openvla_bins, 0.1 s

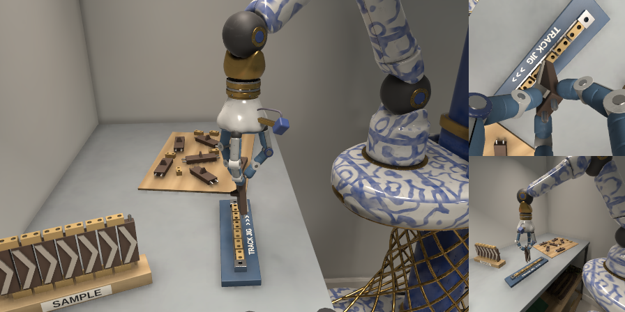R 13 32 787, -2 92 38, -97 7 -23, 21, tips 0 -14 143, 21 7 146, -20 7 146. Base. Camera 1375, -1 -90 -43

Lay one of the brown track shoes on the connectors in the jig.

128 138 113 130 138 132 12 128 128 128 128 128 128 128 128 128 128 128 128
